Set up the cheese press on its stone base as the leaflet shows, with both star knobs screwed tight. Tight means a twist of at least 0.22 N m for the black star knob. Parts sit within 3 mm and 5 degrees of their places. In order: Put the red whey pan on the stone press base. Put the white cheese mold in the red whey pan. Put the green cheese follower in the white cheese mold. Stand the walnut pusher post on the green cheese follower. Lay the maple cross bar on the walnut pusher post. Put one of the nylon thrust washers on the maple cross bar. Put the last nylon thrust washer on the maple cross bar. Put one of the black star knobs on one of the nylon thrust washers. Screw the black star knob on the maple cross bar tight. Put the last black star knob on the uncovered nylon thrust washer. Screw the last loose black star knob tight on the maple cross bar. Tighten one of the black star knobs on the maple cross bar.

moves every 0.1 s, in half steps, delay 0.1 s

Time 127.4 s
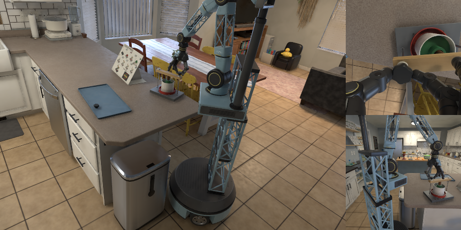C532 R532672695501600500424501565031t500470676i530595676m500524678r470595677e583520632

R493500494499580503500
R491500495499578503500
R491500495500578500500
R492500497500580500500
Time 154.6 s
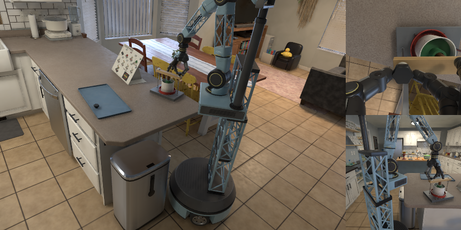C532 R533673695500600500425500566031t500470675i530598675m500524677r470599675e582520631

R492500497501582502500
R492500497501580502500t500514496i500497501r500497501
R492500497501580502500
R490500498501582502500
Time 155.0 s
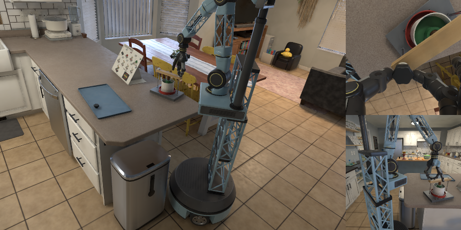C532 R533673695500600500477500597031t500470675i530595676m500525678r470597675e581520631

R490500498501582502500
R491500499501580502500
R490500502501580502500
R492500501499582503500
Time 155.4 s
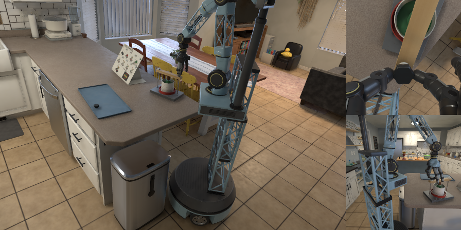C532 R533673694501600500538500592031t500471675i530594676m500526678r470595676e582520631

R493500503499582503500t500512496m500481493
R493500503501580502500
R493500503501580502500
R495500504501582502500
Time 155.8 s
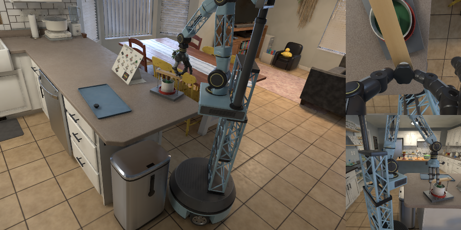C532 R533673694500600500581500559031t500472675i530594676m500526678r470595676e581520630

R495500504501582502500
R495498504501580502500
R497500503498578501500
R497500503498570501500
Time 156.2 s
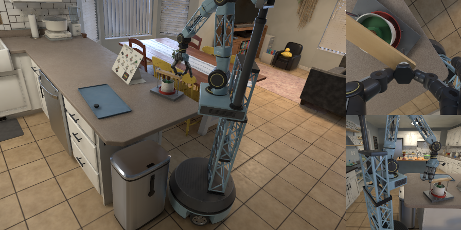C532 R532673694500600500600500493031t500472675i530594676m500526677r470595676e581520630

R499498503501556502500
R501498502501532502500
hold
hold
